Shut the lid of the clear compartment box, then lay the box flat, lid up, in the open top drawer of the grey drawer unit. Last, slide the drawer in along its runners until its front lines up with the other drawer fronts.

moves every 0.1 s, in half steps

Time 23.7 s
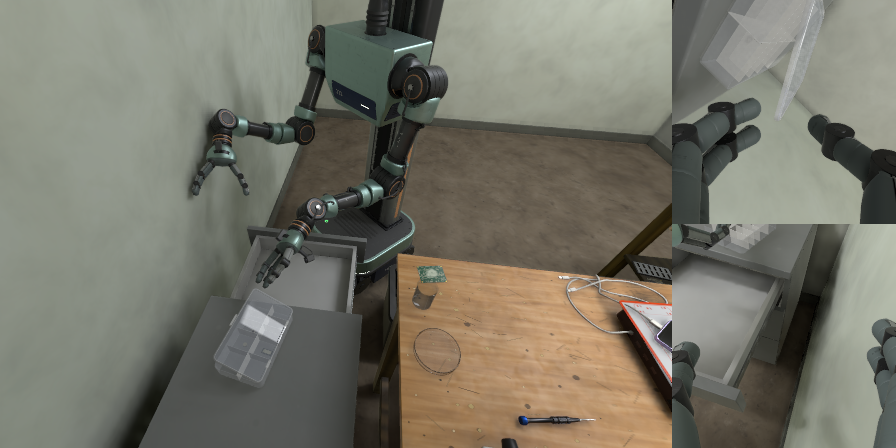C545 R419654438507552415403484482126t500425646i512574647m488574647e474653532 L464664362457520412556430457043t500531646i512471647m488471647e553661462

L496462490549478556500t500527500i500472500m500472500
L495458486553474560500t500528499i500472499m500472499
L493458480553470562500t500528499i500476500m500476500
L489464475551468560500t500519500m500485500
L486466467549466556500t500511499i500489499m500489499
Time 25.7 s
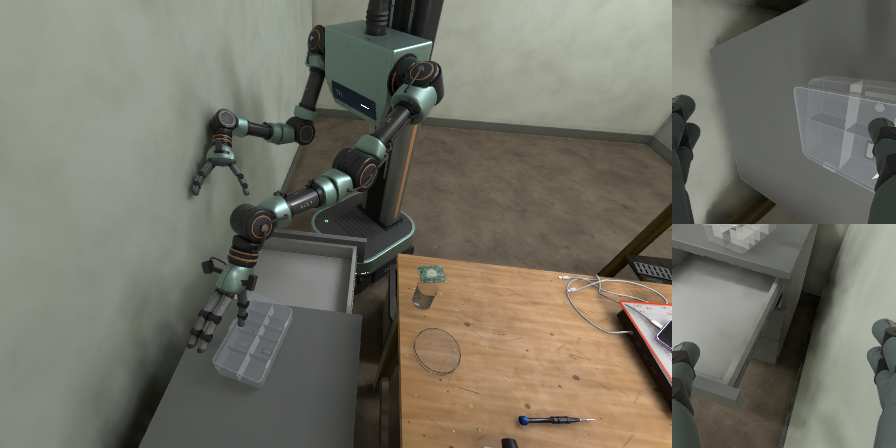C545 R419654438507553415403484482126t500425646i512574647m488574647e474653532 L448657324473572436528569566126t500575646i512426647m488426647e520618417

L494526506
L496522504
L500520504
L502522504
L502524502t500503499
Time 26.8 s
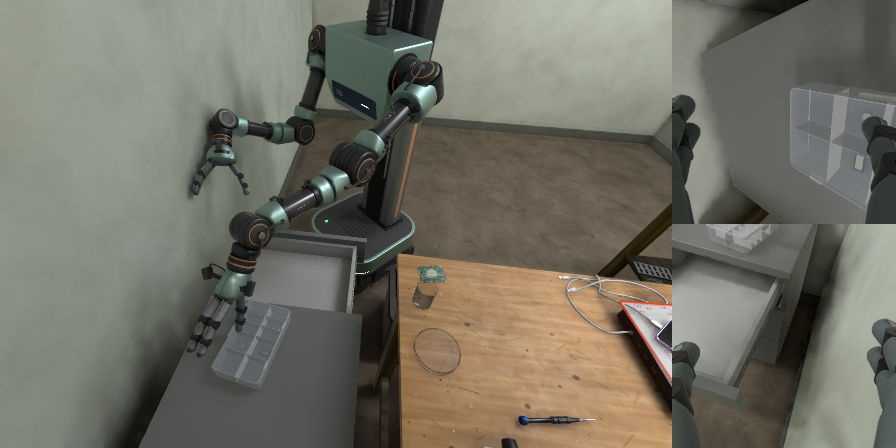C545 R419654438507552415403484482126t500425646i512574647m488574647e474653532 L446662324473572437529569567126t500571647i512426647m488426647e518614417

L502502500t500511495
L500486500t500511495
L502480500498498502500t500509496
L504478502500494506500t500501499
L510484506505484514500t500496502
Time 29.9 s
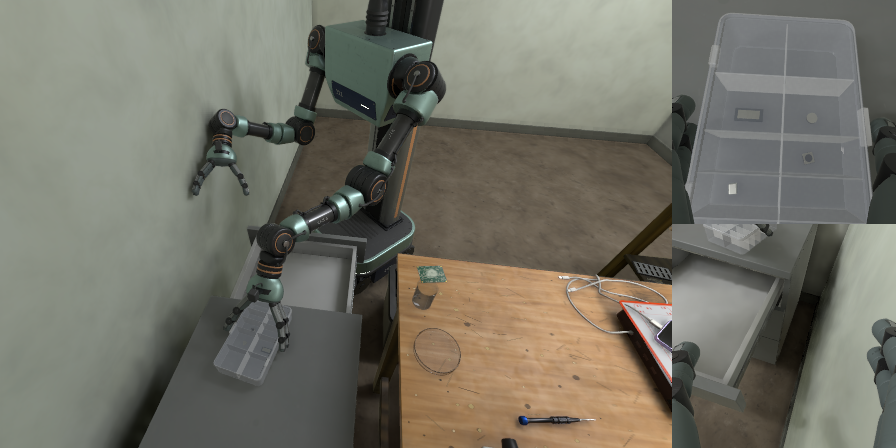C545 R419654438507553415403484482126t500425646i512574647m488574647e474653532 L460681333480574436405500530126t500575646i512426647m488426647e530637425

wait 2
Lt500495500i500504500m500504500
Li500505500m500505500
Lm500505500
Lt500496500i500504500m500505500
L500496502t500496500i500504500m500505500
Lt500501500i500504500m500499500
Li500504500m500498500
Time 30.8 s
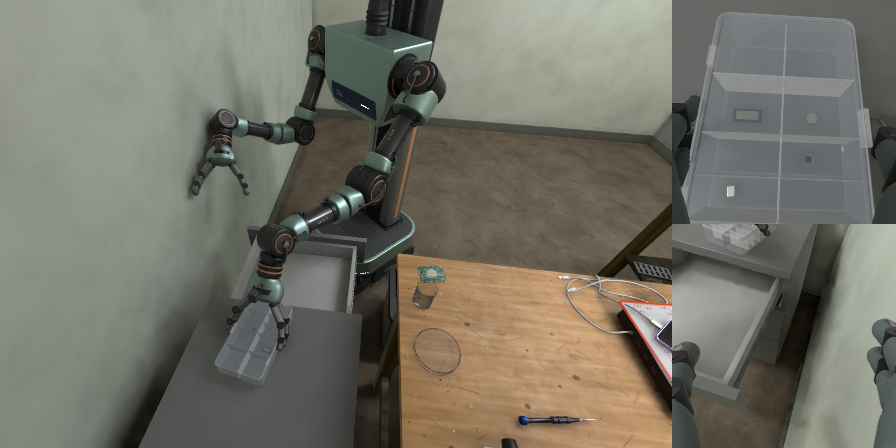C545 R419654438507553415403484482126t500425646i512574647m488574647e474653532 L460681333480574436405500530120t500570645i512434647m488432646e530637425

Lt500501500i500499500m500501500
Lt500490503i500504501m500509502
Lt500480504i500510503m500515503
Lt500475504i500517503m500517503
L502490504t500478503i500518503m500517503
L502482506m500518503
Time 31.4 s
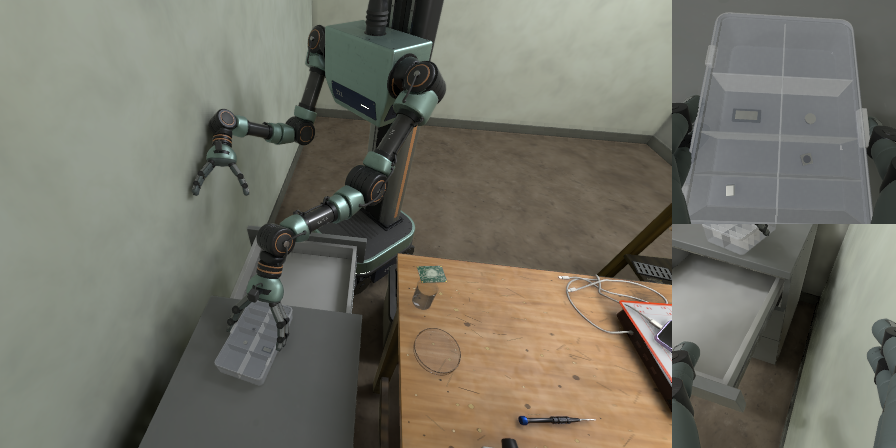C545 R419654438507553415403484482126t500425646i512574647m488574647e474653532 L460680334480574436405500530115t500566646i512435647m488434647e530637425

L502476508
L502472510t500480503
L502474510
L500478508
hold
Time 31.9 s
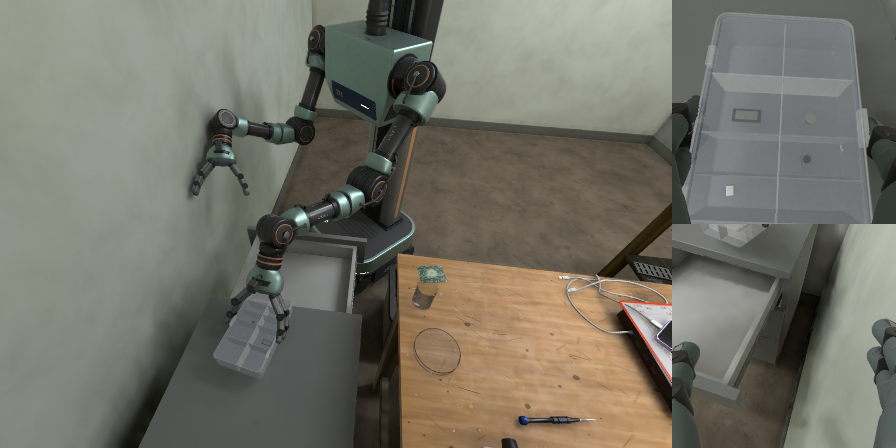C545 R419654438507553415403484482126t500425646i512574647m488574647e474653532 L460674335480574436405500530115t500566646i512435647m488435647e531638426

hold
hold
L507496514498510500500
L513496529498520500500
L522500551500530500500
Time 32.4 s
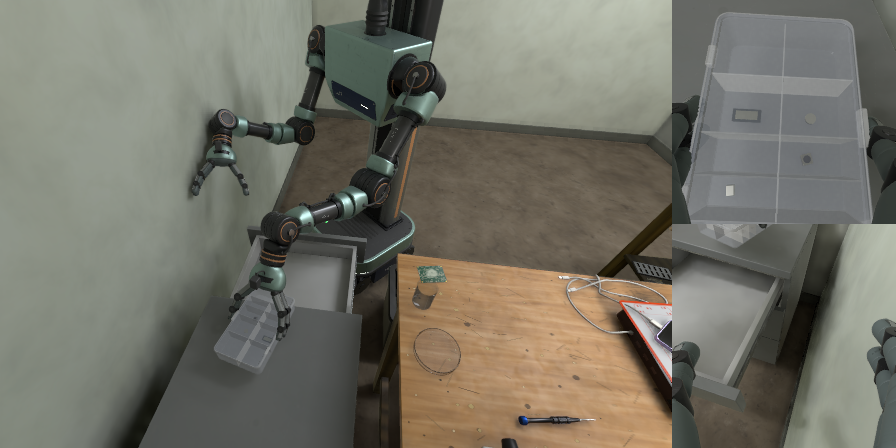C545 R419654438507553415403484482126t500425646i512574647m488574647e474653532 L461674338475574438407500538115t500566646i512435647m488435647e535642428

L527500567500540500500
L530500575500544500500
L530500579500548498500
L532498581500550498500
L532500583502550500500
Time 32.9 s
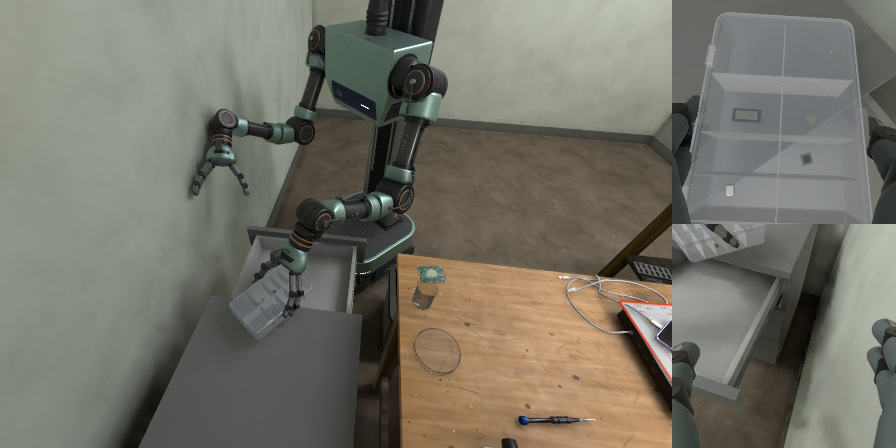C545 R419654438507552415403484482126t500425646i512574647m488574647e474653533 L468675359452574453431501572115t500566646i512435647m488435647e557654434

L530500581502550500500
L530500579500548500500
L530500577500546500500
L530504575502548500500
L527516565502546500500
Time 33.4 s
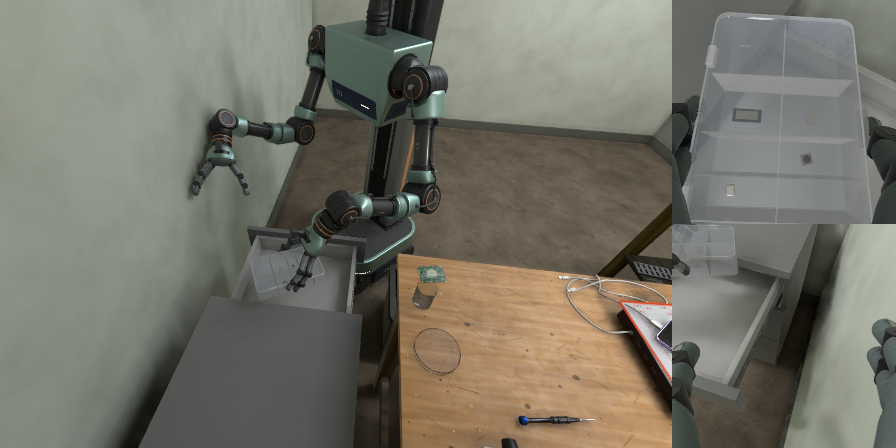C545 R419654438507552415403484482126t500425646i512574647m488574647e474653532 L475675379438574476465501594115t500566646i512435647m488435647e577655434

L521532553502540500500
L514552535502532500500
L507568520500528500500
L502574510500524500500
L504576508500522500500
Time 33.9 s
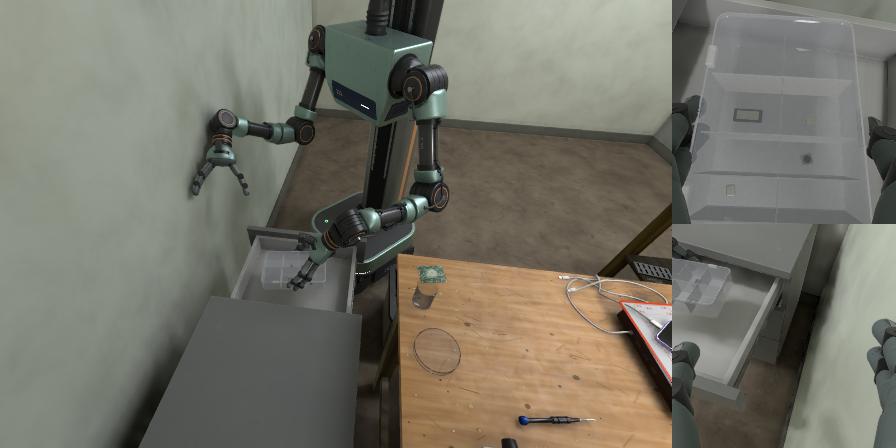C545 R419654438507553415403484482126t500425646i512574647m488574647e474653532 L479691390433575500500500600115t500566646i512435647m488435647e582655436

L502570506500520500500
L502560506500516500500
L500544504
L500530502500504500500
L502518502
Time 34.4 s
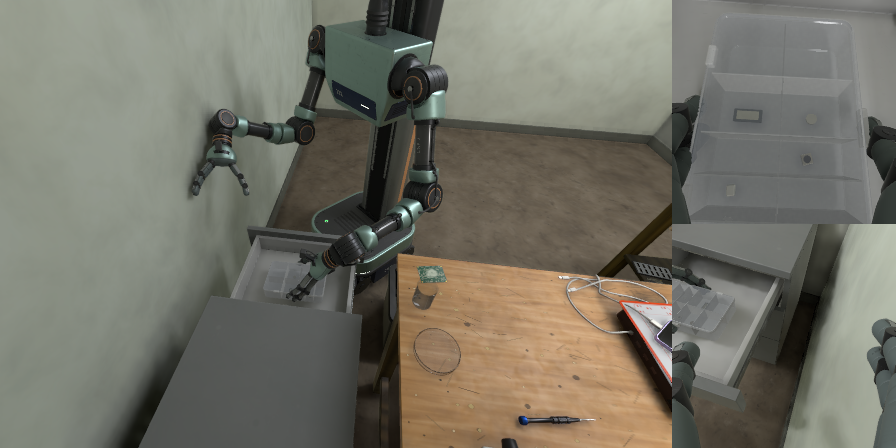C545 R419654438507553415403484482126t500425646i512574647m488574647e474653532 L479707391434574509512500599115t500566646i512435647m488435647e578657438

L502510502
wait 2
Lt500485502i500514502m500514502
L500496500t500495501i500505501m500505501
Lt500501500i500499500m500499500
L500494502t500501500i500497500m500497500
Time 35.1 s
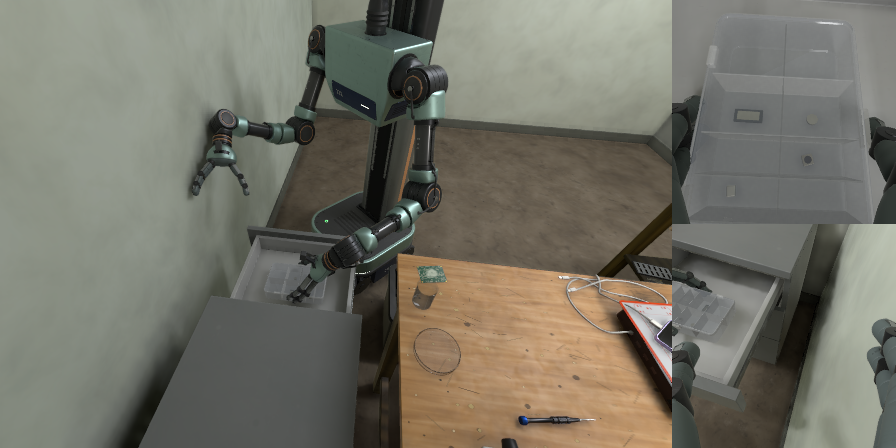C545 R419654438507553415403484482126t500425646i512574647m488574647e474653532 L479708391434575509513500599118t500569645i512434647m488433646e578657438

L500492502t500502501i500496501m500496501
L502490502t500503501i500496501m500496501
L502480502t500506500i500495500m500494500
L500470502498500500500m500496500
L500456506494502500500i500497499m500498500
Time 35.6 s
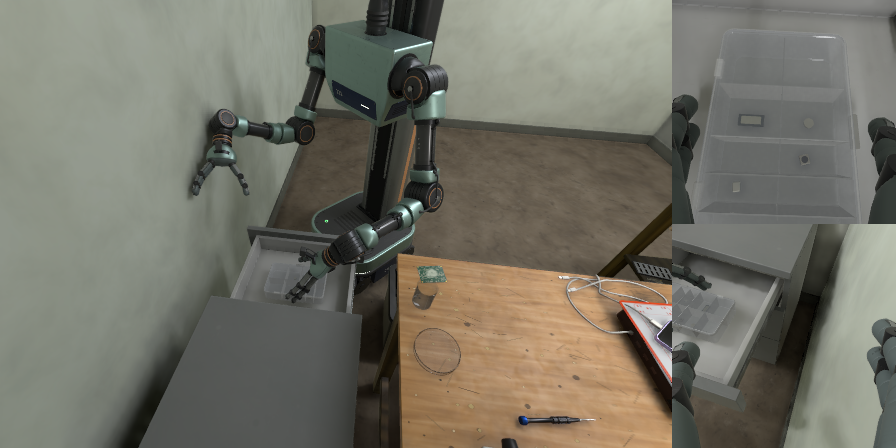C545 R419654438507553415403484482126t500425646i512574647m488574647e474653532 L479703392434575508513501599126t500575646i512427647m488425647e579656438

L503446514488506499500
L503442524478512499500
L504442532470518501500t500499500
L504442540466522502500
L506440544462524500500
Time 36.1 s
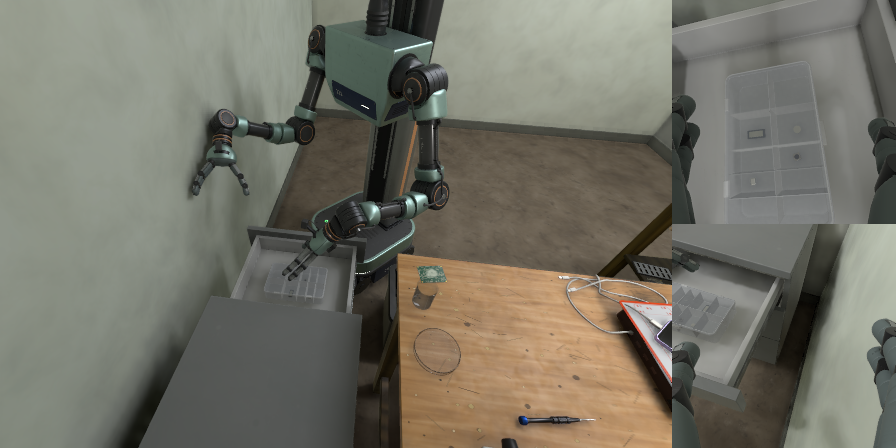C545 R419654438507553415403484482126t500425646i512574647m488574647e474653532 L480687399434575498527526593126t500575646i512426647m488426647e584657441

L506440546460526500500
L506446548460526500500
L505458558464524502500
L505468568468522502500
L506480574472520501500
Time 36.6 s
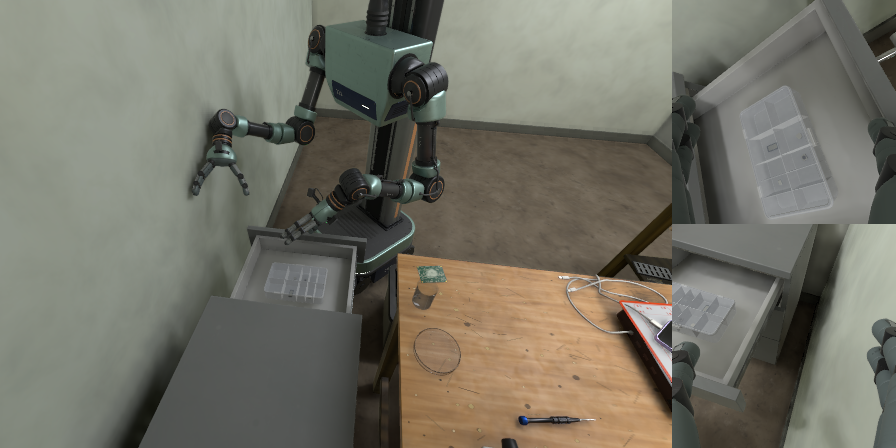C545 R419654438507553415403484482126t500425646i512574647m488574647e474653532 L481676415432573487546555570126t500575645i512426647m488426647e585661456

L504492576476516501500
L503508566480512501500
L502522552486510501500
L503536530492506500500
L503546514
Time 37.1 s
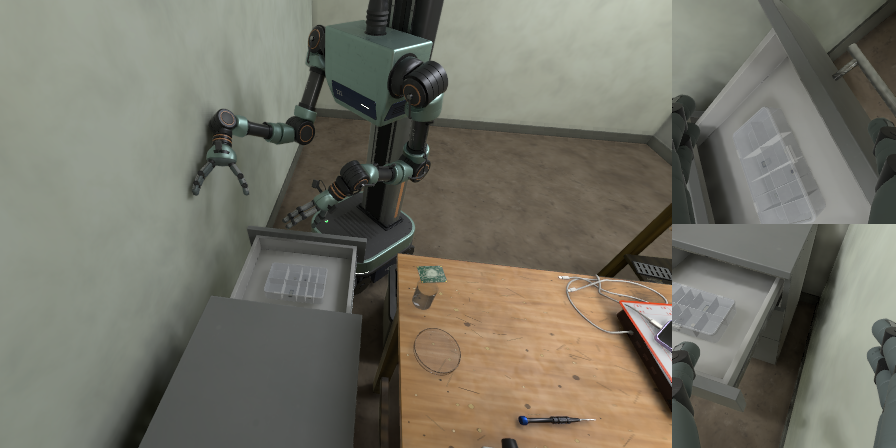C545 R419654438507552415403484482126t500425646i512574647m488574647e474653532 L482681428431570483551564557126t500575645i512426647m488426647e581661486

L502542506498502500500
L500528504
L500514502
hold
L502498500
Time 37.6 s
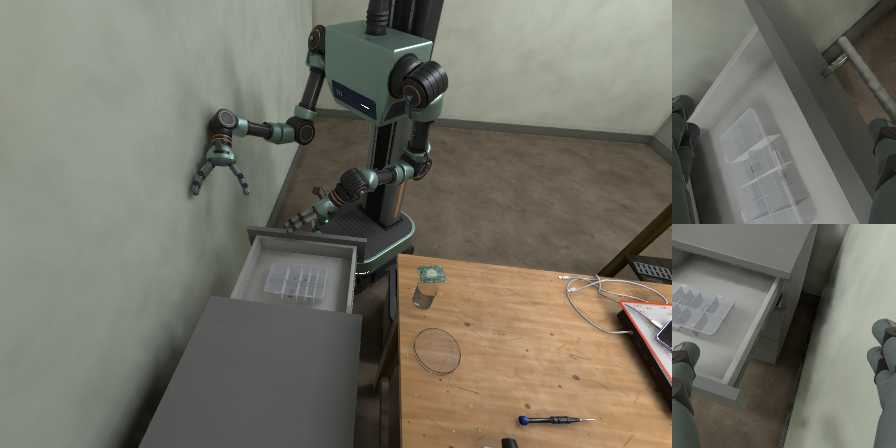C545 R419654438507552415403484482126t500425646i512574647m488574647e474653532 L482687429431570484552564556126t500575645i512426647m488426647e582661488

hold
hold
L500498496
L499498488
L497500478
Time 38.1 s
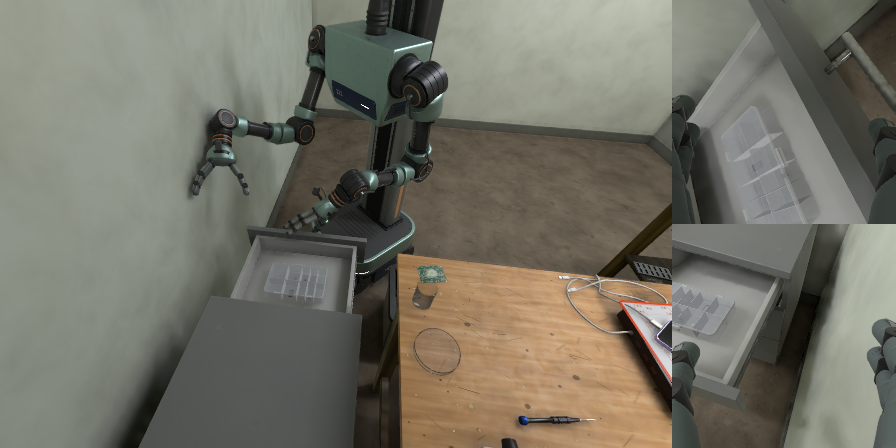C545 R419654438507552415403484482126t500425646i512574647m488574647e474653532 L482687427431570484552564556126t500575645i512426647m488426647e583661486

L497500470
L496500460500496500500
L496500448496490498500
L497500430490484496500
L496498416488480495500t500498501
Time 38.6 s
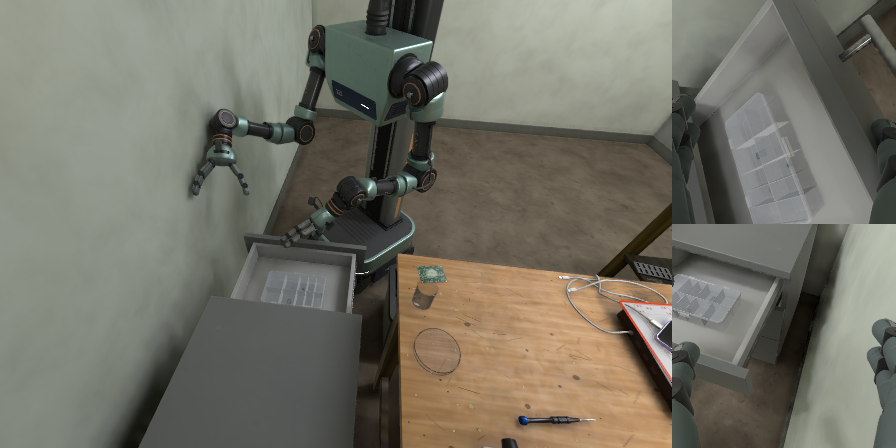C545 R419654438507552415403484482126t500425646i512574647m488574647e474653532 L480687412434571475547565559126t500576645i512426647m488426647e583662472

L496496408488476495500
L496496408486474495500t500498501
L496496410484474493500
L496494410486474493500
L496494408486474493500t500499501
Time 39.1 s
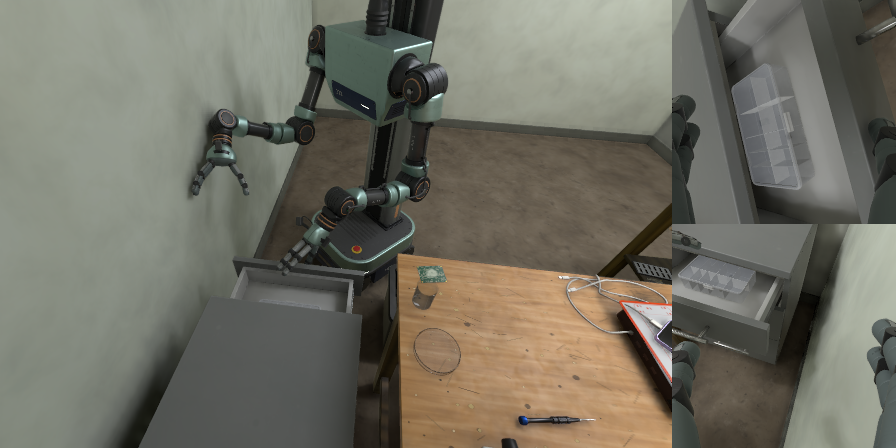C545 R419654438507552415403484482126t500425646i512574647m488574647e474653532 L479687389445570455537569562126t500575646i512426647m488426647e575663460

L496496408486476493500
L496496410486478493500
L496496416488480495500
L494496422492486496500t500499500
L495496430494492496500
